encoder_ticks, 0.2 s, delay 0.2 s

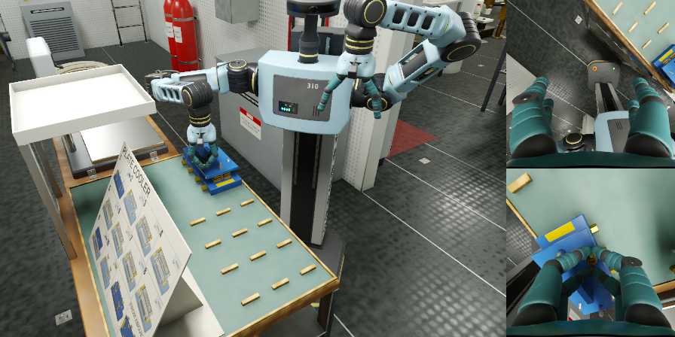R joints 80 65 -67 125 -86 103 -56, 384 -233 103, 0 0 -100, 43 -90 0, 0, tips 19 -6 131, 19 8 131, -19 9 130, -19 -6 131. L joints 157 39 -118 97 -40 103 -39, 372 176 341, 0 0 -100, 0 -100 0, 112, tips 19 66 131, 19 -66 131, -19 -66 131, -19 66 131. Torso joints 628. Base. Camera 1203 236 710, -77 -29 -56, -34 94 -2
2956,2788,1280,3473,1070,3224,1415,0,19,-6,131,19,8,131,-19,9,130,-19,-6,131,3830,2495,702,3154,1594,3225,1604,112,19,66,131,19,-66,131,-19,-66,131,-19,66,131,628,0,0,2048

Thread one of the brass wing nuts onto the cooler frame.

3002,2793,1237,3469,1087,3212,1627,0,19,4,126,19,-8,123,-19,-7,123,-19,7,124,3831,2490,705,3141,1597,3233,1601,112,19,66,131,19,-66,131,-19,-66,131,-19,66,131,623,0,0,2048
